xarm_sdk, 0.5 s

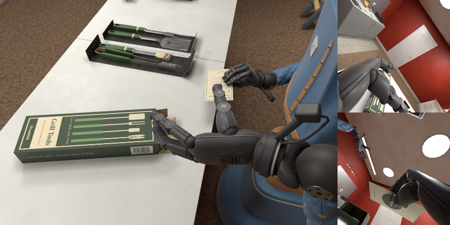R 361 -46 112, 81 57 -14, 11 9 99, 0, tips 17 41 123, 24 54 124, 6 53 124, -13 50 121. L 440 404 457, 61 -79 -8, -75 -61 24, 96, tips 17 13 122, 29 -106 124, 6 -107 125, -18 -107 121. Camera 395 701 800, 16 -62 -77, -97 -25 0
right.set_servo_cartesian([360.9, -45.5, 111.9, 98.0, 0.6, 125.6])
right.set_gripper_position(0)
right.move_thumb(17.0, 41.4, 123.0)
right.move_index(24.1, 53.7, 124.4)
right.move_middle(5.6, 52.6, 123.7)
right.move_ring(-12.9, 50.4, 120.9)
left.set_servo_cartesian([440.1, 403.7, 457.3, 107.4, -75.3, 20.9])
left.set_gripper_position(850)
left.move_thumb(16.9, 12.6, 122.0)
left.move_index(29.1, -105.9, 123.5)
left.move_middle(5.6, -106.9, 124.6)
left.move_ring(-18.0, -107.0, 121.0)

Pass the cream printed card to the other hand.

right.set_servo_cartesian([367.5, -43.3, 125.3, 97.2, -0.4, 129.8])
right.move_thumb(19.0, 58.3, 116.0)
right.move_index(23.1, 41.7, 119.4)
right.move_middle(5.6, 48.4, 121.8)
right.move_ring(-13.0, 47.5, 119.4)
left.set_servo_cartesian([447.9, 386.0, 456.1, 117.3, -84.7, 9.3])
left.set_gripper_position(705)
left.move_thumb(16.9, 1.6, 124.0)
left.move_index(27.9, -93.5, 125.0)
left.move_middle(5.6, -93.8, 124.6)
left.move_ring(-16.8, -93.1, 121.1)
